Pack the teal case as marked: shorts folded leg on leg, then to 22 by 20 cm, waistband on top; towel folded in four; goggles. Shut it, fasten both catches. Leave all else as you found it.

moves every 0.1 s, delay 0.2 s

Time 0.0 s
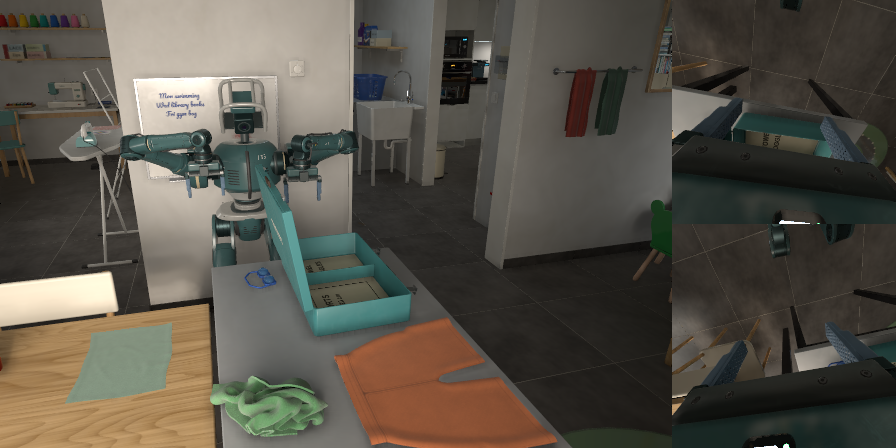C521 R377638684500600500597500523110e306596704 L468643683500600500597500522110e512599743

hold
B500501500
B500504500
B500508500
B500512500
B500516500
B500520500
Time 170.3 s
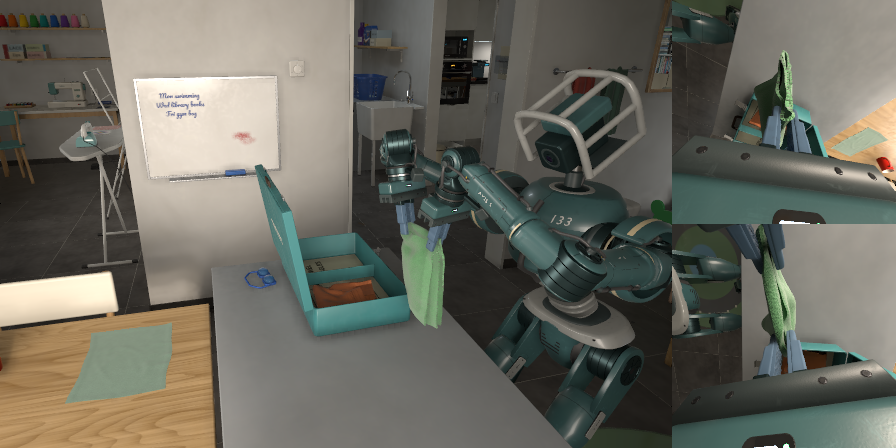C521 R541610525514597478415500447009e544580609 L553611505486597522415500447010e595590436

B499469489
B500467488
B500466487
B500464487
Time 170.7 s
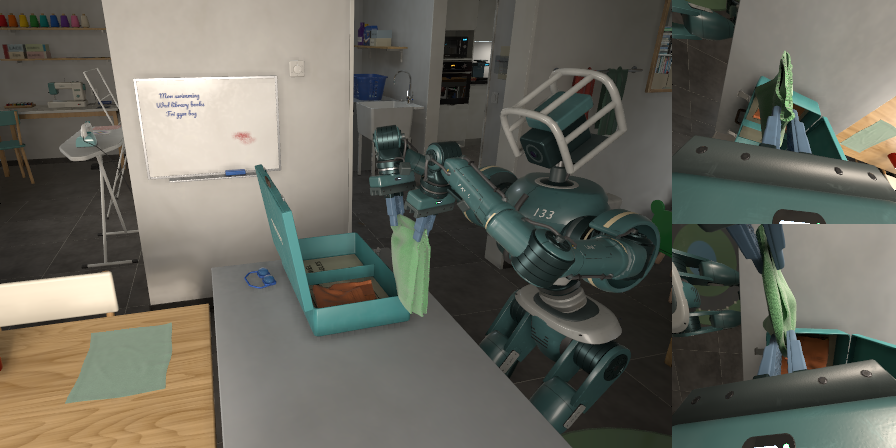C521 R537610538513597478414500450009e543580620 L549611517487597522414500450010e590590446

B499463487
B499461486
B499461485
B499460485
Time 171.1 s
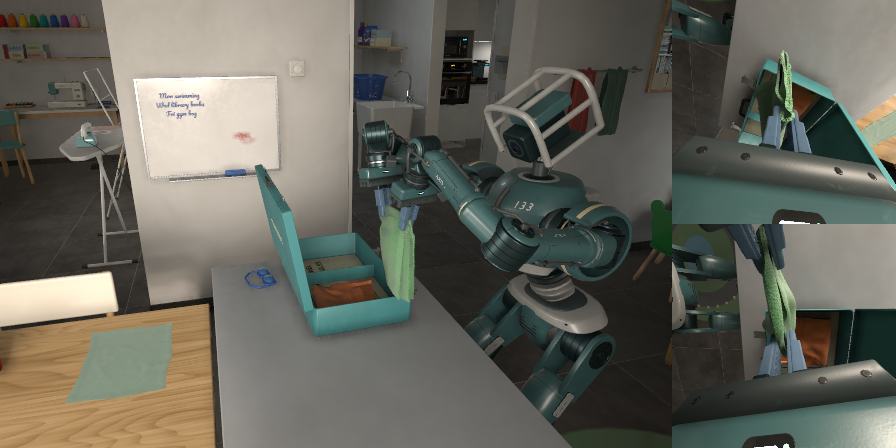C521 R531610556513597477412500453009e540580638 L542611535487597523412500453010e580590463

B499460485
B500459485
B500459485
B499460486
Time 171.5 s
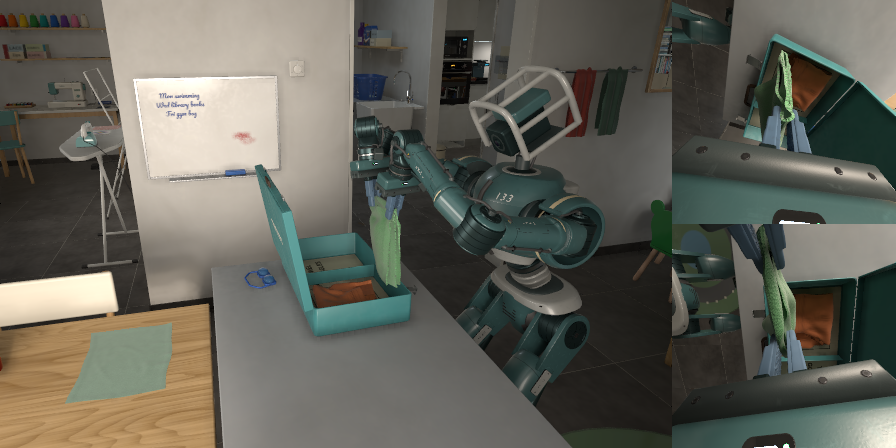C521 R525610579511597476410500457009e538580663 L535611558489597523410500457010e569590486

B499460486
B499461486
R500500500500501500500 B499462486
B499463486
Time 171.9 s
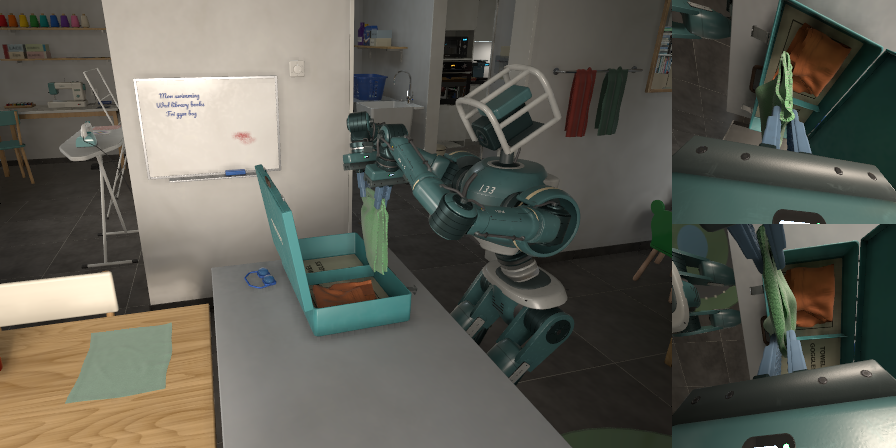C521 R521610598511597476408500460009e537581679 L530611576489597524408500461010e562590501

B500464486
B500465487
B500467488
B499469489
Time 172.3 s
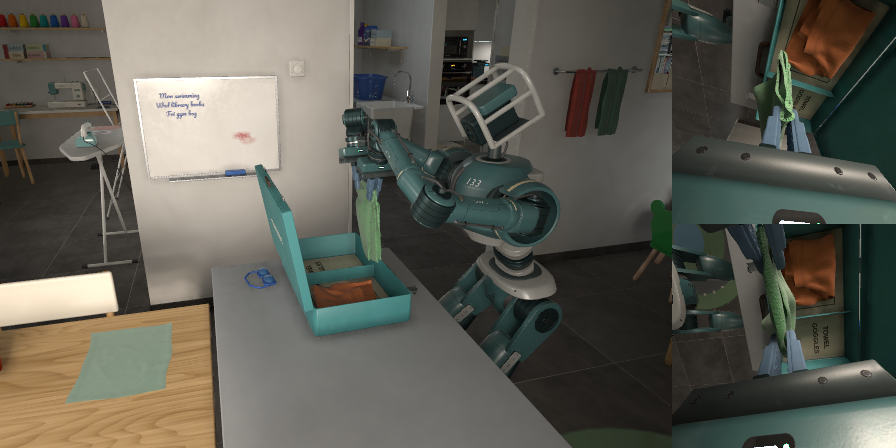C521 R518610618509597476407500465009e537580698 L526611596490597524407500464010e555590519

B499472490
B500474490
B500476491
B500478492
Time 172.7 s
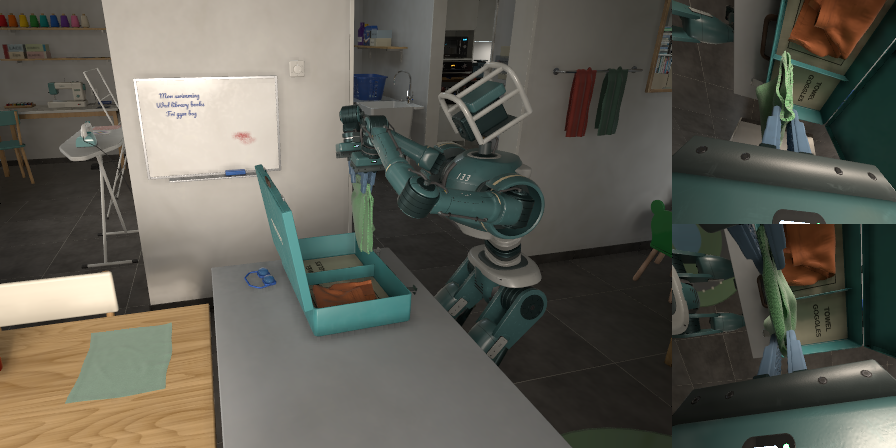C521 R515610635509596475405500468009e538580714 L523611612491597524405500467010e549590534

B500481493
B500484494
B500487495
B500490497
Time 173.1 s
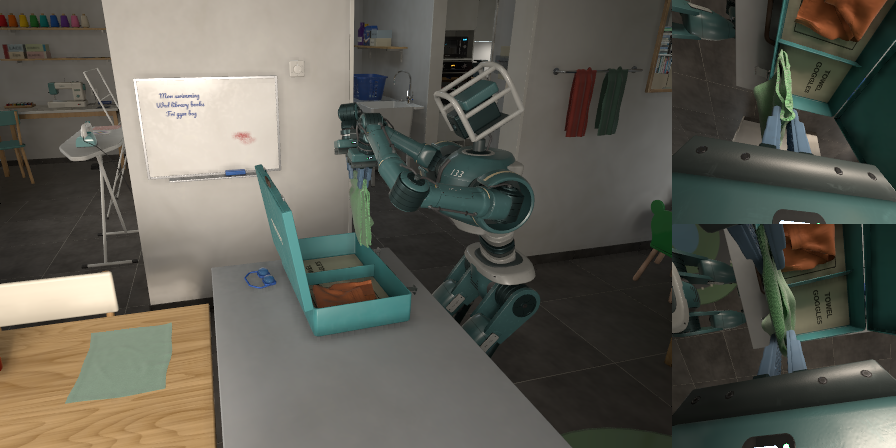C521 R514610647508596475405500470009e538580725 L521611624492597525405500470010e545590545

B500493498
B500496498
hold
hold
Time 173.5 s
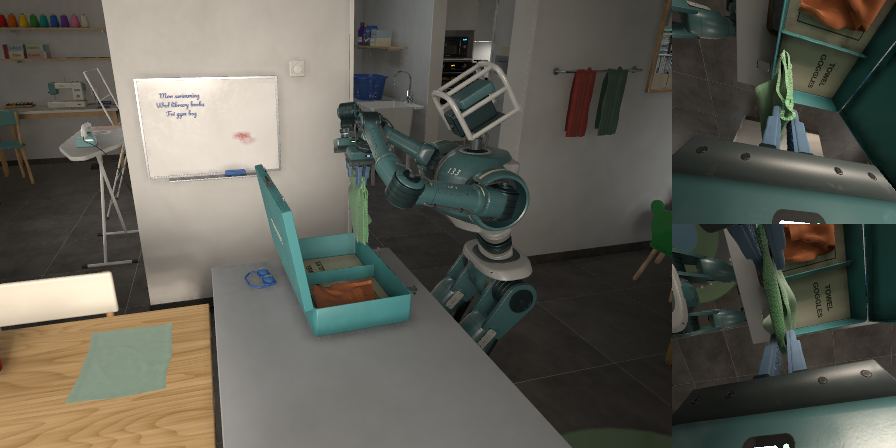C521 R513610652508596475404500471009e538580730 L520611629492597525404500471010e544590551

hold
hold
hold
hold
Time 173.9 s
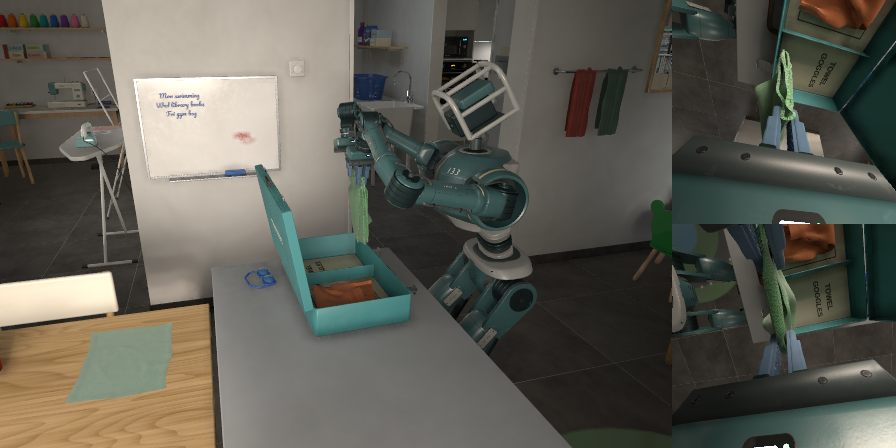C521 R513610652508597475404500471009e539580731 L520611630492597525404500471010e543590551

hold
hold
hold
hold
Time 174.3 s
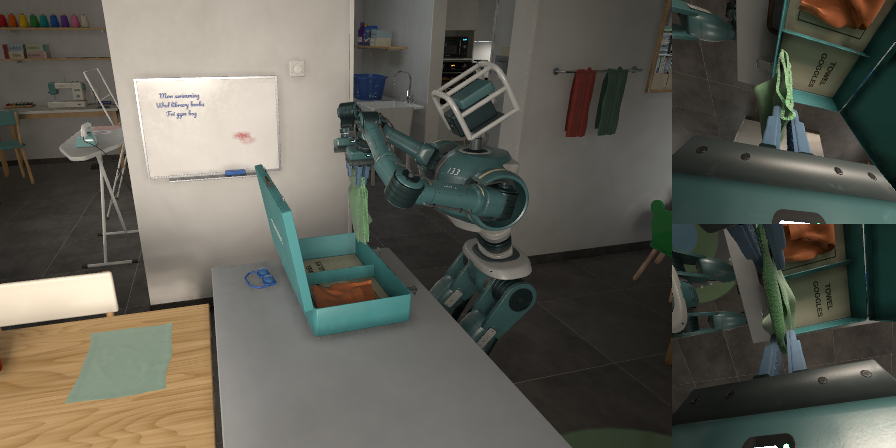C521 R513610653508597475404500471009e539580731 L520611630492597525404500471010e543590551

hold
hold
R499501500 L499501500
R494504498 L494505498
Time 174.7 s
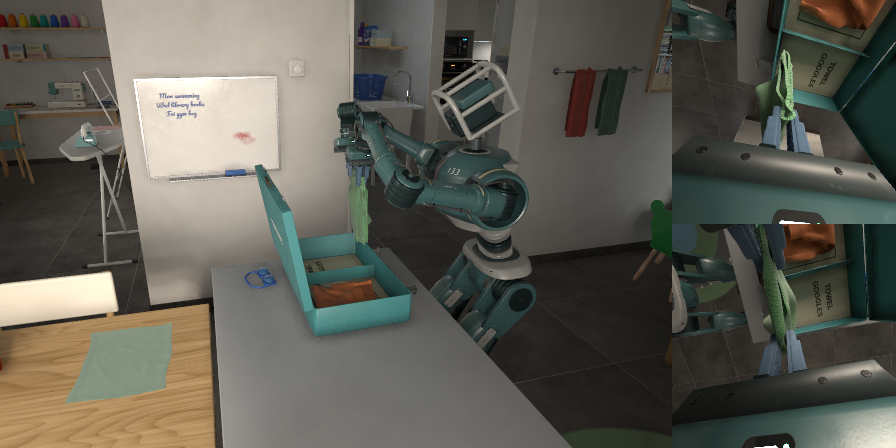C521 R513610653508597475404500471009e539580731 L520611630492597525404500471010e543590551

R489508496 L489509496
R487511495 L487512495
R488512496 L488513496500501500500
R490513497 L491513497
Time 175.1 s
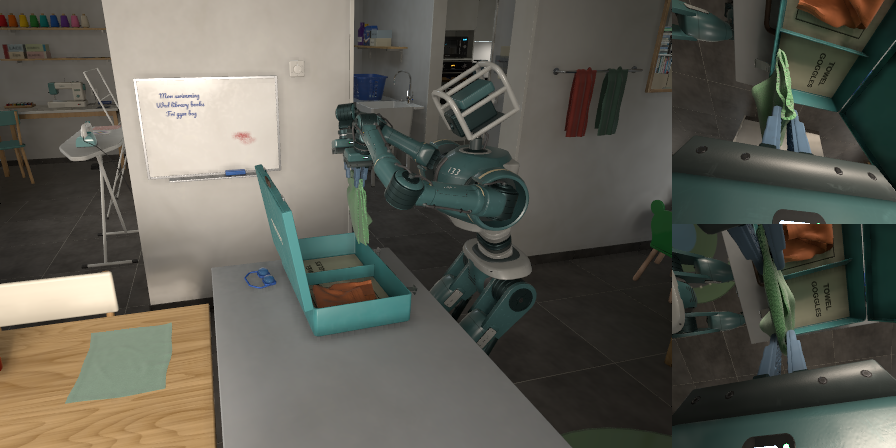C521 R511612652508597475404500471009e538581730 L518613629492597525404500471010e543591551

R493514498 L493514498
R497517499 L497517499
R500519500 L500519500
R502520501 L502521500
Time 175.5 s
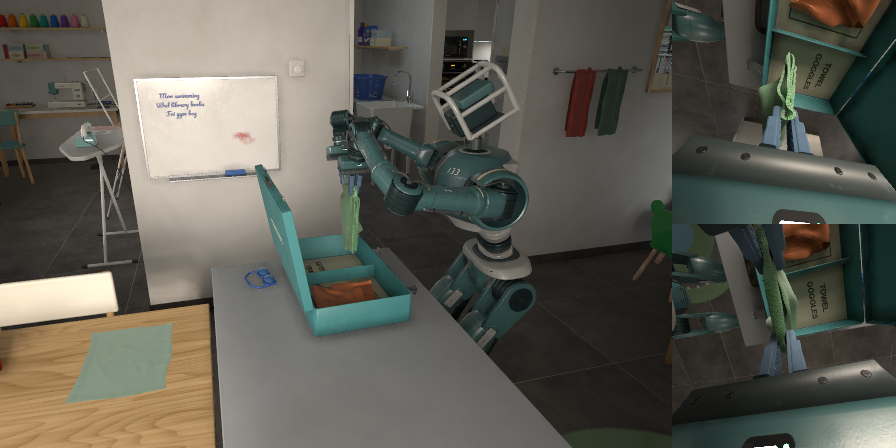C521 R507618650508597475404500471009e536584728 L514618628492597525404500472010e543595550

R503521501 L503521501
R505521502 L506521501
R508520503 L509520502
R515518504 L515519504
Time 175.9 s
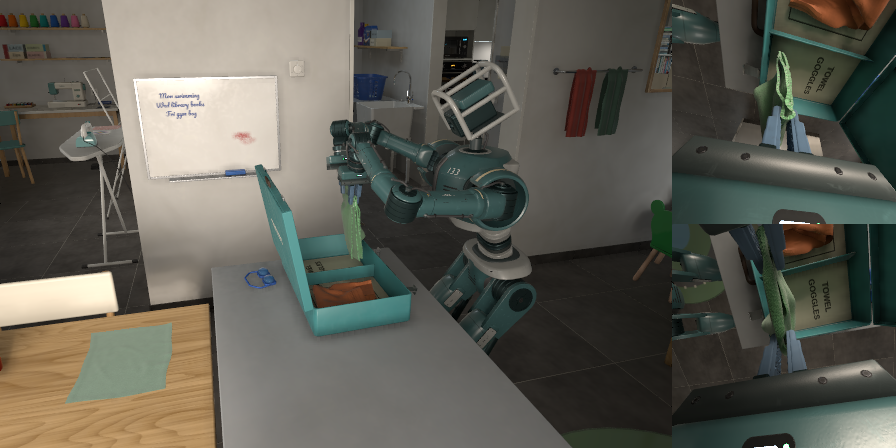C521 R508627651508597475404500471009e536589731 L514628628492597525404500472010e543601548

R519518506500501500500e508504512 L518517506
R514519505 L514519505
R506521502 L506522502
R496523498 L496523498e502509497
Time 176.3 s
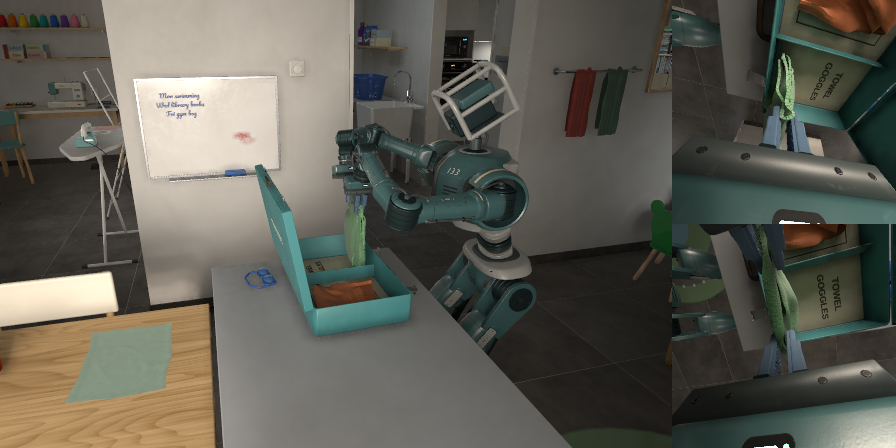C521 R514635653507597475404500472009e538591735 L521636630492596525404500472010e543606547

R489521497 L489521496
R483518495 L484518495
R479516494 L480515494
R477514493 L479514493
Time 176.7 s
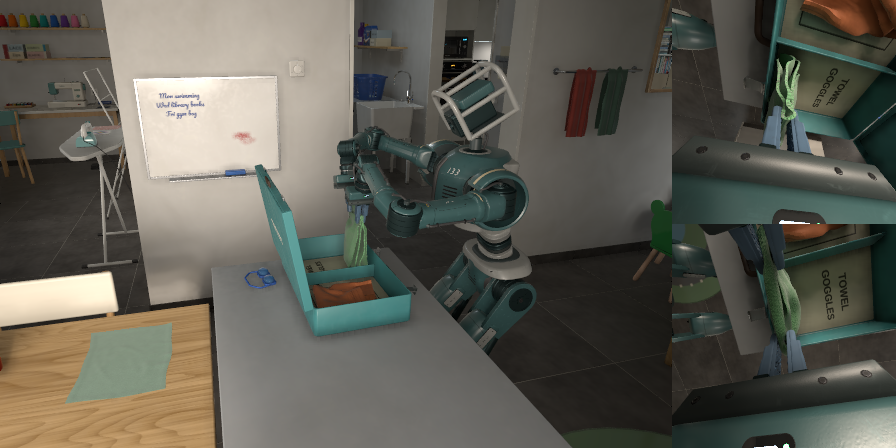C521 R512645652507597475404500472009e536595734 L519645629492597525404500472010e544610545

R479514494 L480514494
R480513494 L481513494
R481514494 L481513495
R482513495 L482513495
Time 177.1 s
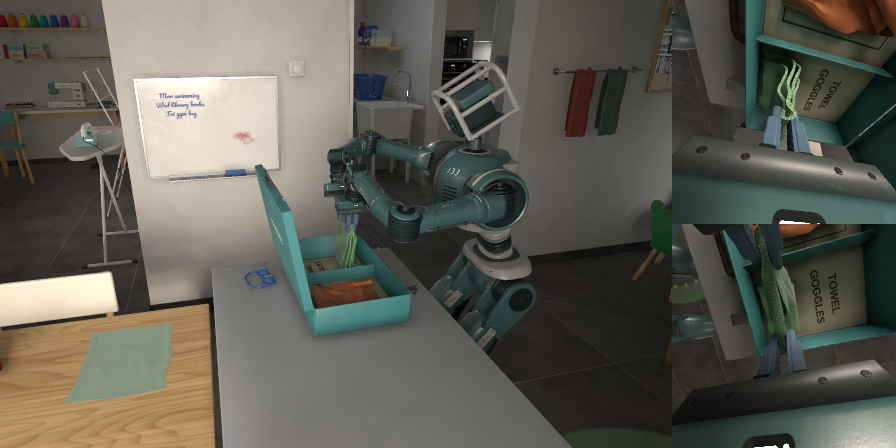C521 R504650650508597475404500472009e533597730 L511651627493597525404500472010e544613545

R483513495 L484512495
R484512495 L485512495
R485512495e495504491 L486512495
R485512496e496502492 L487512496
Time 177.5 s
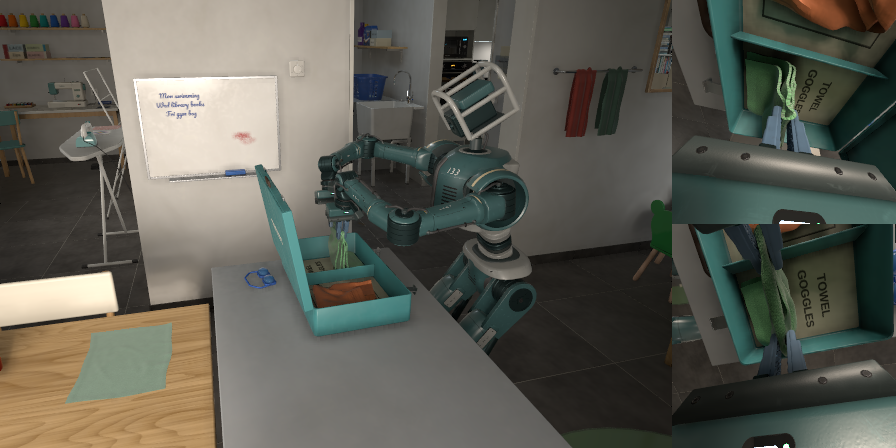C521 R496656647508597475404500472009e530600725 L503656625493597525404500472010e544615546

R486512496499501501500 L487511497
R487512496 L488511497
R488512497500500501500 L489511497499500501500
R488511497500500502500 L489511496
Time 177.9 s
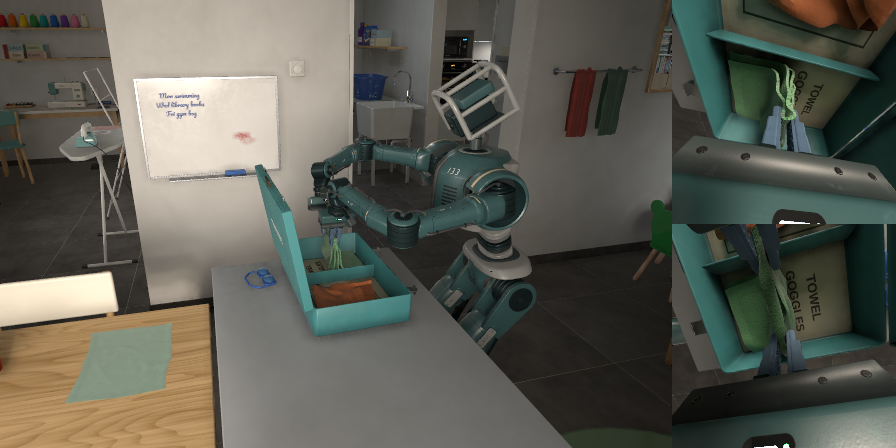C521 R490661645507597475404500472009e528602721 L497661623492596525404500472010e543617547

R490510497 L490510497
R494506498 L494506498500501501500
R498502499
hold
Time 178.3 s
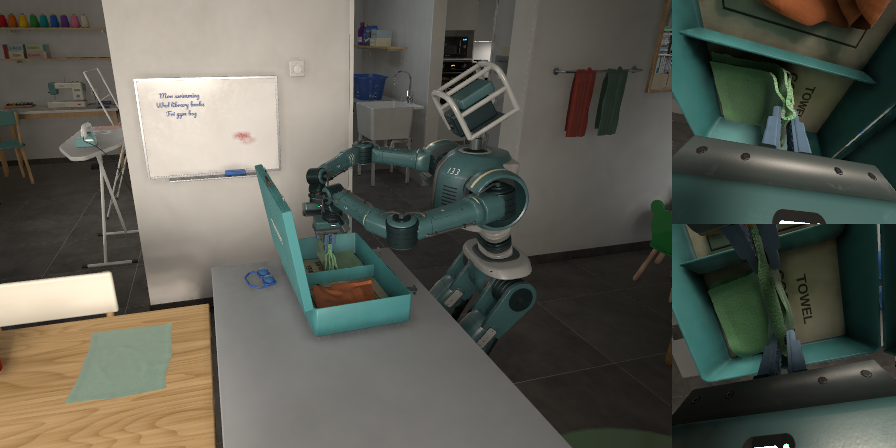C521 R485666644506597475404498471009e526604718 L493666621492597524404499471010e543619549

hold
R497502499 L497502499
R493505498 L494505498
R490509497 L491509497
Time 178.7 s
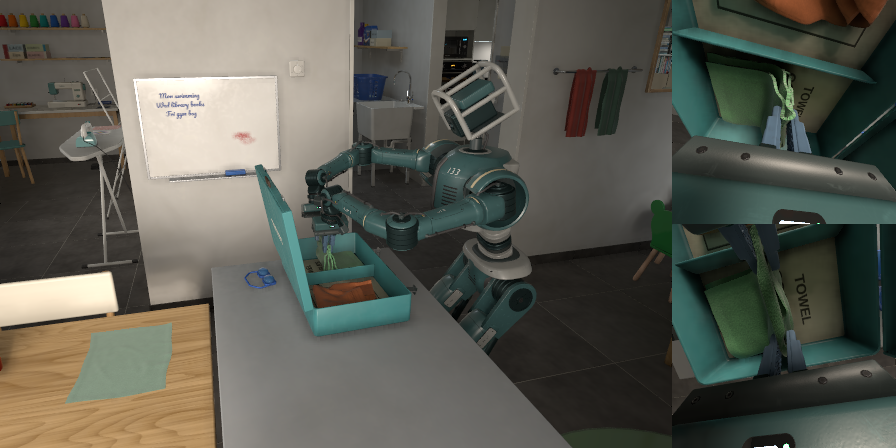C521 R485667644506597475404498471009e526605717 L492666621491597524404498472010e543620549

R487511496500501501500 L488511497500500501500
R485514496 L486514496
R484517495499500502500 L485516495
R483519495499500502500 L484518495499500502500
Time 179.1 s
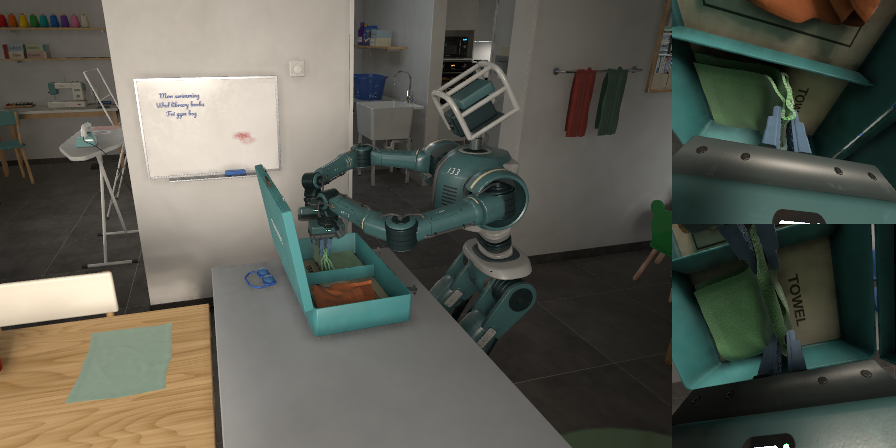C521 R480671642505597475404498472009e524607713 L488670620491597524404498472010e543622551

R484519495500501502500 L484518495
R486516496500501502500 L487517496499500502500
R488514497499500503500 L489514496499500503500e499502504
R491511498 L492511498
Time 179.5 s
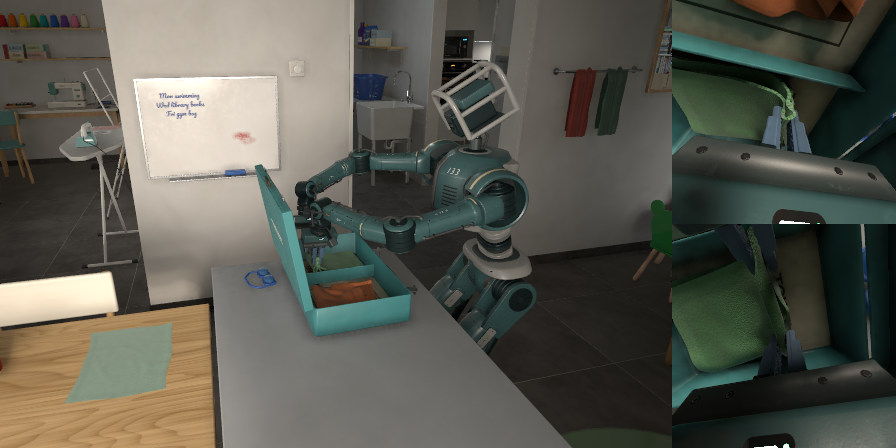C521 R474678641504597474404496472009e523611708 L482677618489597524404496472010e542624554

R494509498499501502500 L494508498500501502500
R496505498 L497505499
hold
R500500500500500501500
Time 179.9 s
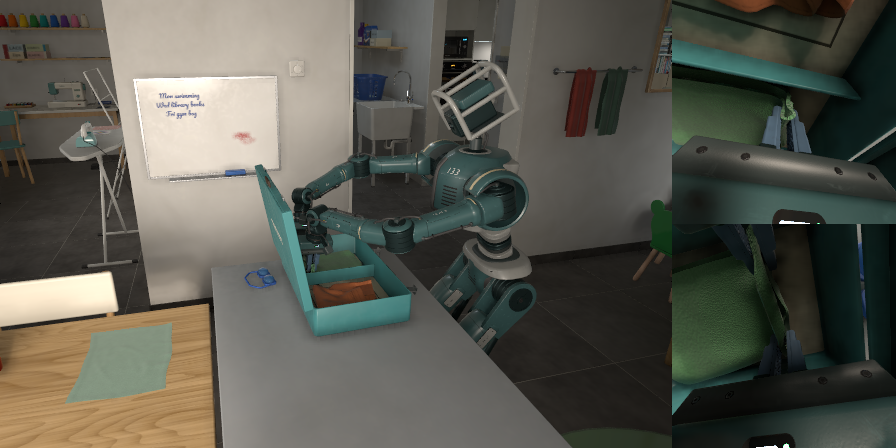C521 R470683640501596473404493472009e522614705 L479682617487596523404494472010e542625555

hold
hold
R499500500 L499500500
R498500500500500500504 L499500499500500501504
